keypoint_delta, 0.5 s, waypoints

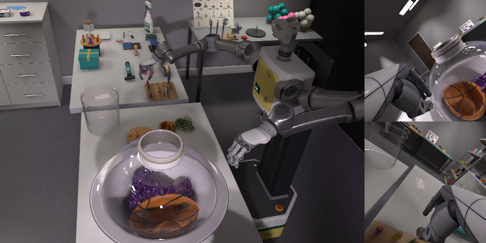R -182 1088 1819, -4 100 0, -100 -4 -6, 16, tips 15 28 134, 17 74 135, 6 47 80, -11 43 71. L 225 806 811, -35 91 -23, 76 42 49, 8, tips 17 -38 134, 25 -62 136, 7 -63 135, -12 -64 131. Base. Camera 1204, 3 62 78, 100 -5 0

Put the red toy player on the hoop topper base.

R501526577496499499505500506t500501500i500499500m500500500r500500500 L500500499504502504496498500t500500500i500499500m500499500r500500500 B501500500
